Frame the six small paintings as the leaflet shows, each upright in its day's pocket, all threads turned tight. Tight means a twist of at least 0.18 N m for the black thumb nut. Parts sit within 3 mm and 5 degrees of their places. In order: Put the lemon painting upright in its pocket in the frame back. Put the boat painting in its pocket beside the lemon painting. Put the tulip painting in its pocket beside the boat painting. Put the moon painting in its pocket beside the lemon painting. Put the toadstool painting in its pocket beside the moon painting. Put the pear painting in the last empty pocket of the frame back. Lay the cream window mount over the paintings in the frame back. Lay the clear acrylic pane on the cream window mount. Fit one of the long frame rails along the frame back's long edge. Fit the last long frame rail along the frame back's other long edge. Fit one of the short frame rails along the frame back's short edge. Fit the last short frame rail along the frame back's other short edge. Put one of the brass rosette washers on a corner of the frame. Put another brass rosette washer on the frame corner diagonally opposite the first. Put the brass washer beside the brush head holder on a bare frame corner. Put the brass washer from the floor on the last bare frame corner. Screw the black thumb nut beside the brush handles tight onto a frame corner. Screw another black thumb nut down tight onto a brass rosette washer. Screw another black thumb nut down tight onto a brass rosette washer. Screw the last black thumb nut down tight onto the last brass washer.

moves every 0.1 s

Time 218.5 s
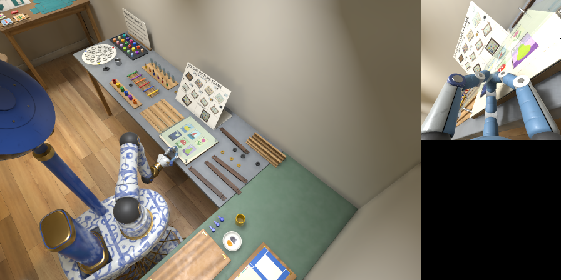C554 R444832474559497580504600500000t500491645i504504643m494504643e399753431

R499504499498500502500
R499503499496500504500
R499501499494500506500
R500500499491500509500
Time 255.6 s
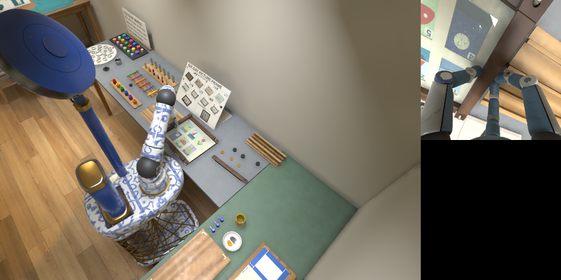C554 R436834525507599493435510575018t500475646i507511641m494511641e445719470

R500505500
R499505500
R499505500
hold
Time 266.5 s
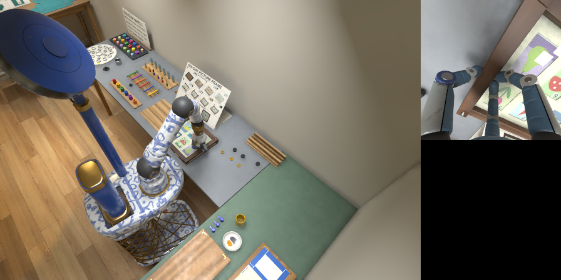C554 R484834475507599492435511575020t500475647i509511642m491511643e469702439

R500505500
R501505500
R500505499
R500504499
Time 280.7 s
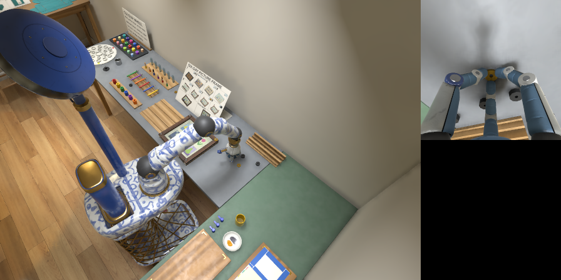C554 R533840462500600500515500599017t500485647i514508647m485509647e492718426

hold
R500491500t500505499m505497498
R498480500t500504499i493497497m506497498
R491471503t500505498i493496497m507496497
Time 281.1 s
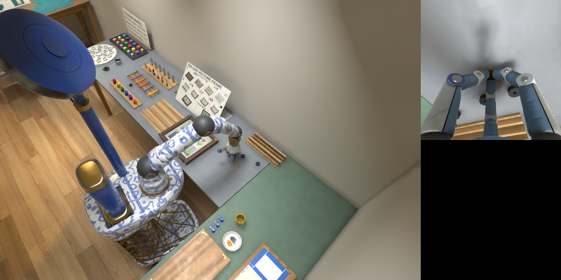C554 R533837462500600500515500599009t500489646i511506645m487507645e491716425

R481469506t500506497i492496496m508496496
R469473512t500507496i491495495m509495495
R458479516t500508496i490494494m510494494
R452484518t500508495i489494493m511494493
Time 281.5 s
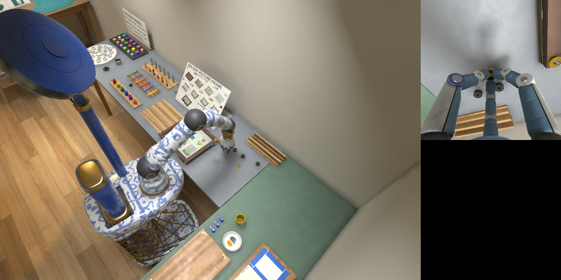C554 R521826466501600500515500599009t500489646i510506645m487507646e481705425

R450489519t500509495i488493493m512493493
R449493519t500510494i487493492m513493492
R449495519t500511494i486492491m515492491
R449496519t500512494i485491491
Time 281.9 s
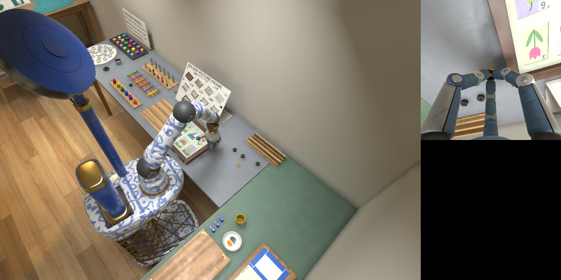C554 R500822474501600500515500599009t500489645i510506645m487507645e470698430

R448496519t500513493i484491489m516491490
R448497519i483490488m517490489
R449499519t500514492i482490488m518490488
R449499519t500515491i481489487m519489487
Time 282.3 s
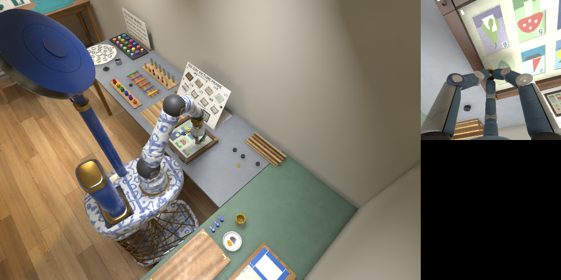C554 R478821482501600500515500599009t500489646i510506645m487507645e460695435

R449499518
R449499519
R449500519
R449500519
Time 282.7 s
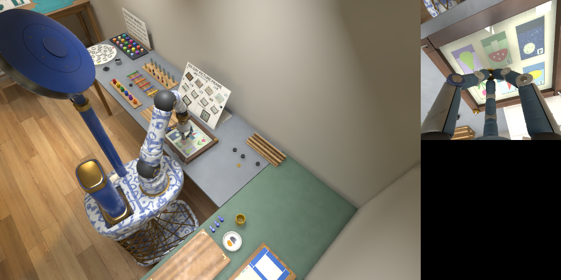C554 R457821490501600500515500599009t500489646i510506645m487507645e450694441

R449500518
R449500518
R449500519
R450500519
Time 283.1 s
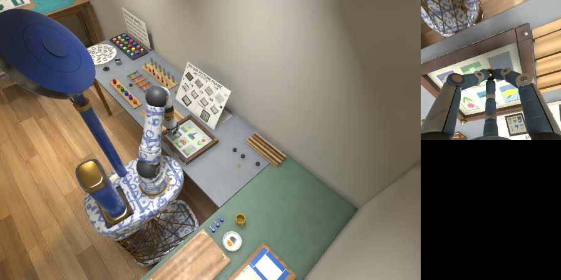C554 R435821498501600500515500599009t500489646i510506645m487507645e440695448

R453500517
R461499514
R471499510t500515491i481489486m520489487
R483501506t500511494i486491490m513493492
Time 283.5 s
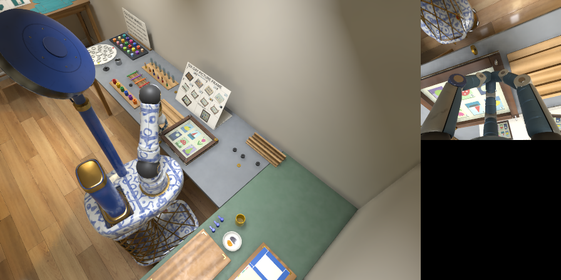C554 R419821504500600500515500599000t500494643i505503642m494503642e432697452

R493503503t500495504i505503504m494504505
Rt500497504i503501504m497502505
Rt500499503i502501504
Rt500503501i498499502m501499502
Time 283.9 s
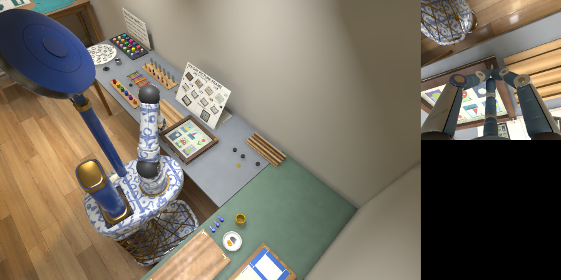C554 R417822504500600501515499599004t500491647i508505646m490506646e432698453

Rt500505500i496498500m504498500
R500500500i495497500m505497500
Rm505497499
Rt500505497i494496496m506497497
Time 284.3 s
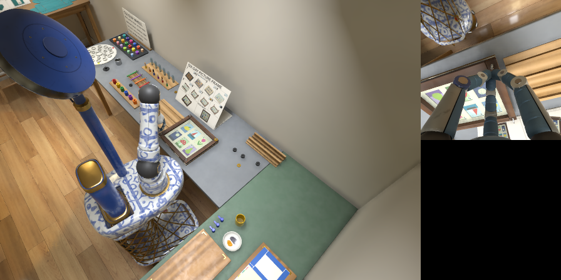C554 R417822504500600501515499599000t500493648i507505648m492504648e432698453

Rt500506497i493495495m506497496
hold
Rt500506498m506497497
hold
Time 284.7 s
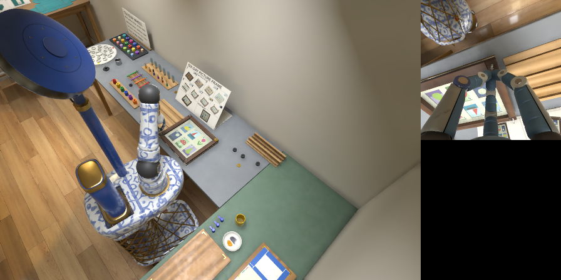C554 R417822505500600501515499599000t500494647i506504647m493504647e432698453

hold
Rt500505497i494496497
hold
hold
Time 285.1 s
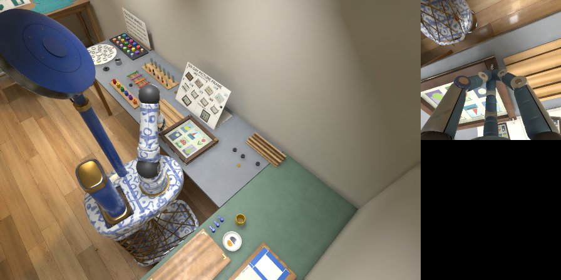C554 R417822505500600501515499599000t500494647i506505648m493505647e432698453

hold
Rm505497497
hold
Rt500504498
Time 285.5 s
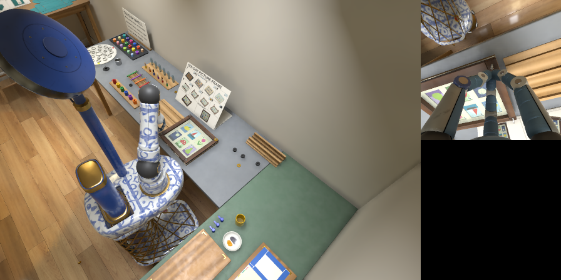C554 R417822505500600501515499599000t500494647i506505648m493505647e432698453

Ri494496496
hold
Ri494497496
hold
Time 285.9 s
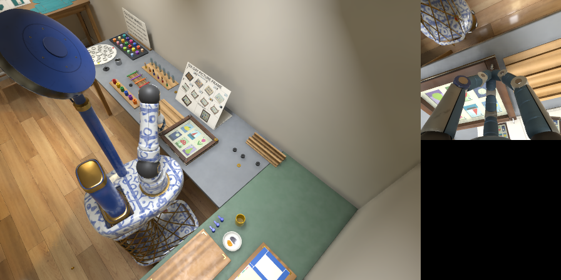C554 R417822505500600501515499599000t500494647i506505647m493504647e432698453

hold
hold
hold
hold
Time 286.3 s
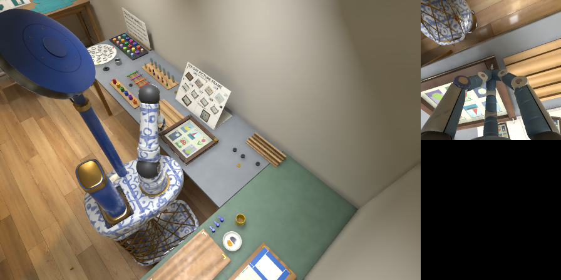C554 R417822505500600501515499599000t500494647i506505647m493504647e432698453

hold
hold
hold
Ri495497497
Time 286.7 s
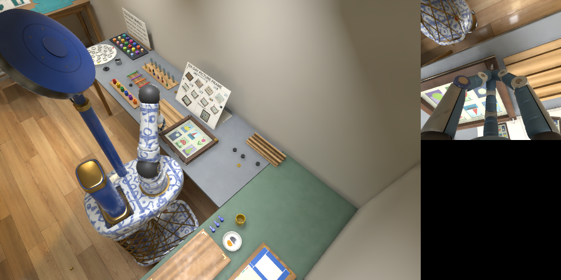C554 R417822505500600501515499599000t500494647i506505647m493504647e432698453

hold
Rt500503497
hold
R506500497500498500500t500500498i497499498m502499498
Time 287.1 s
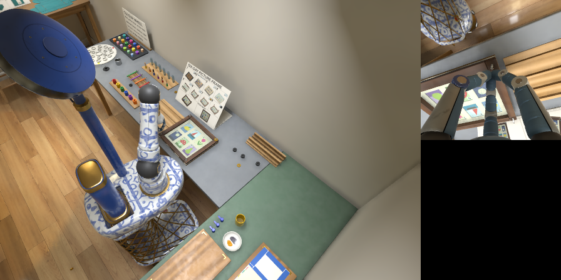C554 R417822504500600501515499599000t500493646i506504647m493504647e432698453

R516500493500495500500t500491500i506504499m494504499
R530500487500491500500t500482500i515509500m486508500
R541501482500487500500t500481500i517510500m485509500
R547502479500485500500t500487500
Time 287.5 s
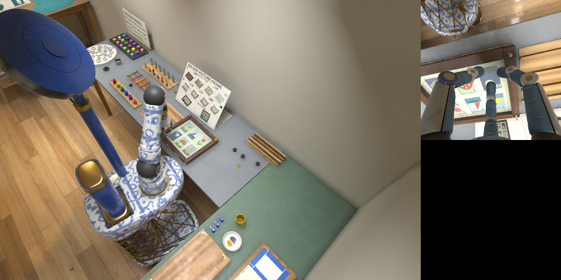C554 R428822500500600501503499600024t500478646i517511647m483510646e438696450

R551502478500484500500i507504500
R552502478500484500500i502501500
R552503477500484500500
R552504477500484500500t500501500i500499500
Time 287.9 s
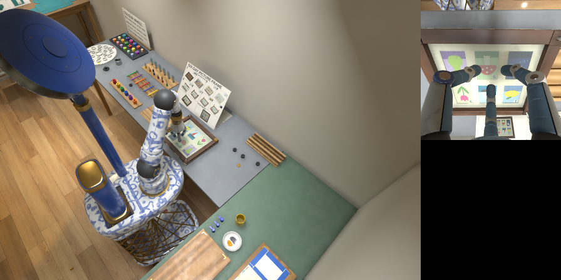C554 R452823489499600501477499597038t500473646i523514647m477513646e450695443

R552504477500484499500
R552504477500484499500i499499500m500499500
R552504478500483499500
R553504478500483500500
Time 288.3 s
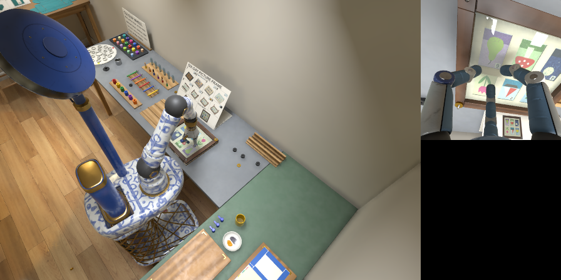C554 R471825481500600501457499590036t500474646i523514647m477513646e463696435

R552505477500484500500
R552505477500484499500
R552505477500484499500
R552505478500483499500
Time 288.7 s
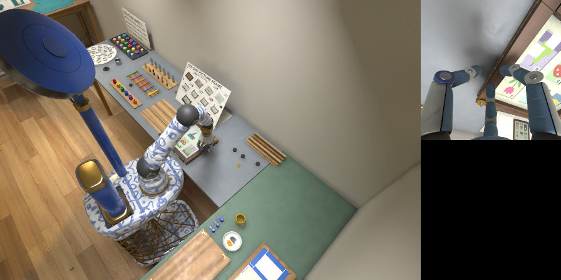C554 R496827470499600500435499576036t500474646i522513647m477513646e475700426

R552505478500483499500
R551506478500484499500
R551506477500484499500
R552506477500484499500
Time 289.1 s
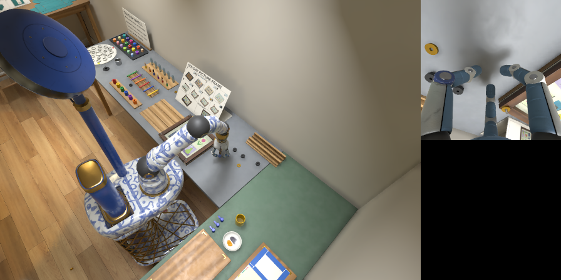C554 R518830461499600500419500558036t500474646i522513647m477513646e486707416

R552506477500484499500
R550507478500484499500
R547507480501485500500
R539506483501487499500
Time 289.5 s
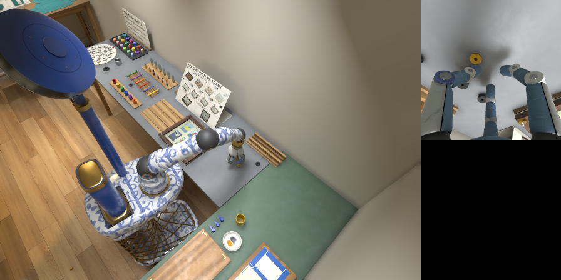C554 R538833452499600500408499539036t500474646i522513647m477513646e496717407

R529505487500491499500
R517502493500495499500
R507501498
R501500499500499499500
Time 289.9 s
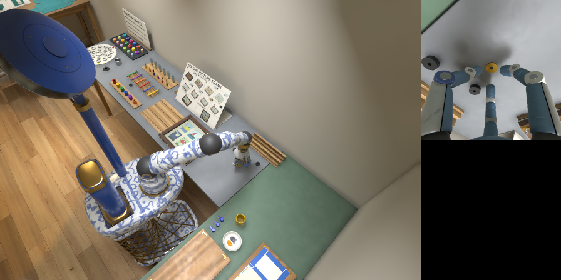C554 R544834449499600500405499532036t500474646i522513647m477513646e499722404

hold
hold
R499505501
R498512501
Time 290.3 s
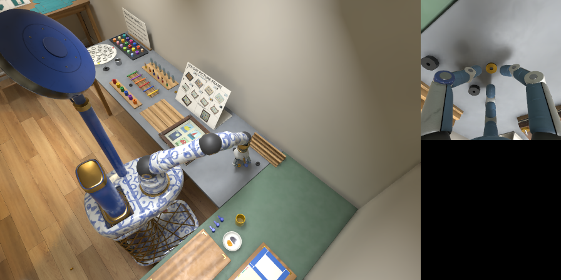C554 R544835449500600500405500532036t500474646i522513647m477513646e499722404

R498516500
R499515500
R499510500
R500504500
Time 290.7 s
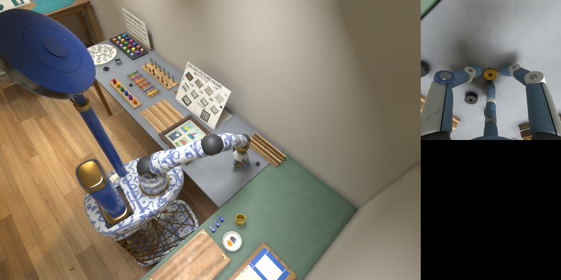C554 R544840449500600500405500532036t500474646i522513647m477513646e500725405

hold
R500500500i500499500
Rt500504500i496497500m504498500
hold
Rt500504500i496498500m504498500
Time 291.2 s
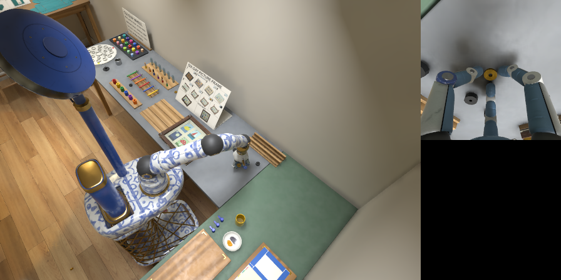C554 R544841449500600500405500532030t500476646i520511647m480511646e500725405

Rt500504500i496498500m504498500
Rt500504500i496498500m504498500
Rt500504500i496497500m504498500
Rt500504500i496497500m504498500
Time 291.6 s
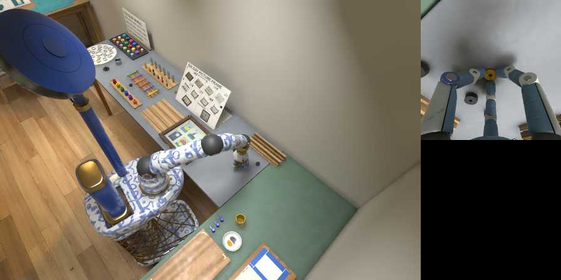C554 R544841449500600500405500532021t500481646i516509647m484509646e500725405

Rt500504500i495497500m504498500
Rt500499500i499500500m504498500
Rt500503499i495497497m504498498
Rt500505498i492496496m507496496
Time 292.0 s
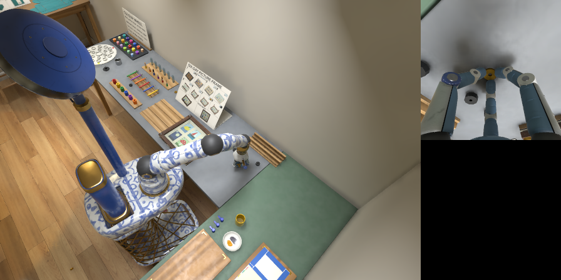C554 R544840449500600500405500532016t500483646i513508646m487507646e500725405

Rt500506498i492495496
hold
Rt500503499i494496497m505497498
Rt500504499i493496497m507497497
Rt500505498i492495496m508496496
R500501500i491495495m509495495
R500494500t500506497i490494494
